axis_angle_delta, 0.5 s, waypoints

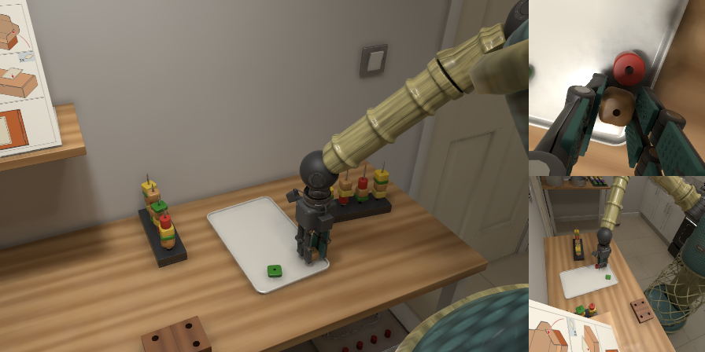R 703 -274 35, 0 0 -100, -3 -100 0, 30. Base. Camera 30 260 814, 72 -42 -55, -50 -86 1

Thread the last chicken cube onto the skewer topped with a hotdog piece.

position: 0.3 -0.7 4.1; rotation: -0.09 -0.12 -0.99 0.5; gripper: 2.8
base: 0.0 0.0 0.0
